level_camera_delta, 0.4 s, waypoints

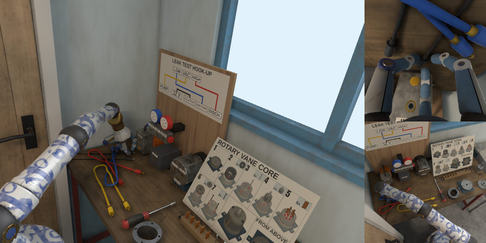R -206 718 1167, 30 94 17, -19 -12 98, 25, tips 0 -20 147, 17 11 146, -18 10 147. Base. Camera 1536, 4 41 91, 99 -10 0

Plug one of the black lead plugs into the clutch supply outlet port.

R501505499500500500488t500505500i495496501m505497500 B500500500
